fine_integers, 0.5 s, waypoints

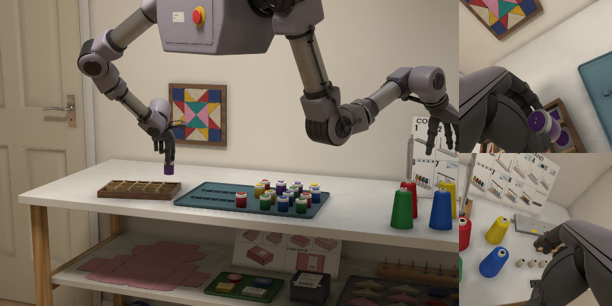R 575 -267 262, 0 0 -100, 100 0 0, 96, tips 15 -12 123, 26 105 124, 5 106 125, -16 106 122, -40 102 103. L 237 611 119, 0 0 -100, -64 -77 0, 30, tips 15 -24 124, 23 -70 125, 5 -69 125, -12 -43 56, -28 -40 50. Base. Camera -960 -1298 610, 60 78 -20, 79 -61 0
57542,-26696,26226,-22205,-22209,-9,9600,1501,-1205,12306,2592,10542,12444,500,10633,12532,-1610,10618,12174,-3972,10202,10319,23699,61095,11859,29497,-10716,26,3039,1525,-2427,12418,2256,-7027,12544,500,-6905,12500,-1176,-4271,5560,-2780,-4035,5037,0,0,0

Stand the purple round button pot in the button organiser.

57553,-26739,26242,-22214,-22214,-2,9600,1499,-1201,12307,2592,10539,12445,500,10631,12533,-1610,10615,12175,-3972,10200,10320,23304,61537,10869,29648,-10374,-107,1588,1586,-3541,12194,2256,-6428,12346,500,-6306,12305,-1166,-4275,5552,-2758,-4043,5030,-5,6,0
